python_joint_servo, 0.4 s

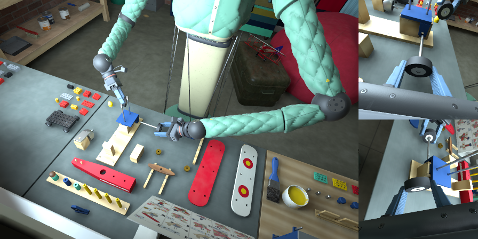R joints -23 33 0 124 67 -61 68, 493 -264 85, 37 67 -65, 70 26 67, 50. L joints 53 41 -101 106 -70 14 -66, 549 -38 37, 0 -87 -50, -100 0 0, 50. Torso joints 840. Base. Camera 1080 187 854, -60 -15 -78, -35 93 9
right.servo_j([-0.396, 0.581, -0.001, 2.165, 1.168, -1.062, 1.189])
right.gripper.move(0.050)
left.servo_j([0.924, 0.719, -1.765, 1.848, -1.221, 0.241, -1.154])
left.gripper.move(0.050)
torso.move(0.840)
base.move(0.000, 0.000, 0.000)

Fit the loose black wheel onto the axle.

right.servo_j([-0.311, 0.539, 0.016, 2.023, 1.217, -1.108, 1.383])
right.gripper.move(0.040)
left.servo_j([0.924, 0.720, -1.765, 1.850, -1.221, 0.241, -1.155])
left.gripper.move(0.040)
